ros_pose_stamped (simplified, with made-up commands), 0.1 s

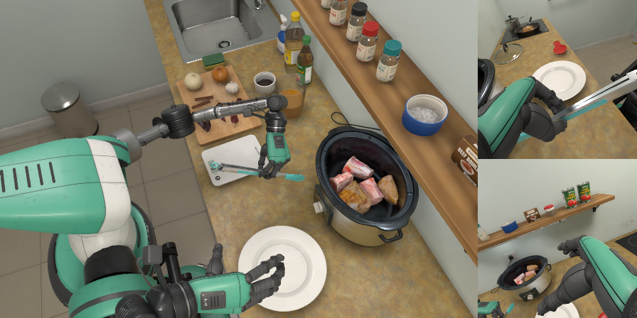R 326 -257 525, 54 63 -56, 81 -57 13, 96, tips 15 -12 123, 21 106 124, 4 106 125, -13 107 122, -28 104 102. L 477 124 173, -44 -7 -89, -4 100 -5, 10, tips 13 -28 124, 23 -52 126, 7 -54 125, -10 -43 56, -22 -42 51. Camera 284 -531 1216, 11 57 -81, 95 -30 -8
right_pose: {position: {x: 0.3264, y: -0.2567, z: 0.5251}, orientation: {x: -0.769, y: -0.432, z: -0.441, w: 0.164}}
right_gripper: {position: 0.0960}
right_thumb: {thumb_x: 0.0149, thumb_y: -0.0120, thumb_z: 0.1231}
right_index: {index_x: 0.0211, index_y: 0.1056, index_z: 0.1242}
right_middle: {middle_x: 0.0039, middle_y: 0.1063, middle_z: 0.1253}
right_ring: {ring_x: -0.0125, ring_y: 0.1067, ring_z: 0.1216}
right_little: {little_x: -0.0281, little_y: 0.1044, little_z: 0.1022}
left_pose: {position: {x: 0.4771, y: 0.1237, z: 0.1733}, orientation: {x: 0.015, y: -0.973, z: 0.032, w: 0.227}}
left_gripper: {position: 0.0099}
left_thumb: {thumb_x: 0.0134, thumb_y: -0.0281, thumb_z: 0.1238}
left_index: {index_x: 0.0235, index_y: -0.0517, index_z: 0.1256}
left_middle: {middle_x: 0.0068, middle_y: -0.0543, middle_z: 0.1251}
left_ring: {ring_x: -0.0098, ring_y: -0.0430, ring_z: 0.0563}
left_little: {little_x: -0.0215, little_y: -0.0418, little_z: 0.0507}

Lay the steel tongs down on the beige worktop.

right_pose: {position: {x: 0.3261, y: -0.2564, z: 0.5253}, orientation: {x: -0.769, y: -0.433, z: -0.441, w: 0.163}}
left_pose: {position: {x: 0.4651, y: 0.1256, z: 0.1454}, orientation: {x: -0.008, y: -0.976, z: 0.006, w: 0.216}}
left_gripper: {position: 0.0000}
left_thumb: {thumb_x: 0.0177, thumb_y: -0.0458, thumb_z: 0.1187}
left_index: {index_x: 0.0214, index_y: -0.0422, index_z: 0.1217}
left_middle: {middle_x: 0.0062, middle_y: -0.0487, middle_z: 0.1226}
left_ring: {ring_x: -0.0100, ring_y: -0.0423, ring_z: 0.0569}
left_little: {little_x: -0.0215, little_y: -0.0419, little_z: 0.0510}
